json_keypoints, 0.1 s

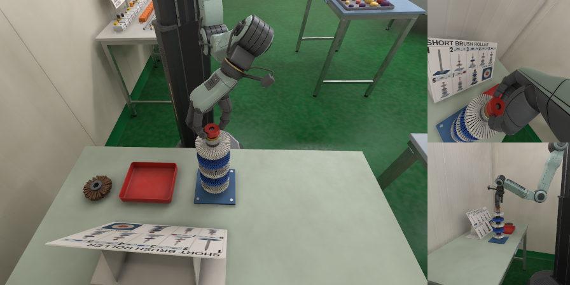R 491 -261 335, 1 0 -100, -25 -97 0, 41, tips 18 25 149, 32 85 150, 8 85 150, -14 52 67. Base. Camera 867 -500 783, -55 36 -75, 58 81 -4
{"arm": {"points": [490.1, -260.8, 455.4, 498.7, -231.7, 335.3, 483.4, -291.0, 335.5], "thumb": [18.0, 24.8, 148.6], "index": [31.8, 85.4, 150.0], "middle": [7.9, 85.0, 149.8], "ring": [-13.7, 51.9, 67.5]}, "base": [0.0, 0.0, 0.000]}

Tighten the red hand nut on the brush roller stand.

{"arm": {"points": [491.2, -261.6, 455.3, 497.5, -231.2, 335.4, 484.3, -291.4, 335.2], "thumb": [19.0, 24.8, 148.6], "index": [31.2, 86.0, 149.9], "middle": [7.9, 86.0, 149.8], "ring": [-13.7, 52.0, 67.5]}}
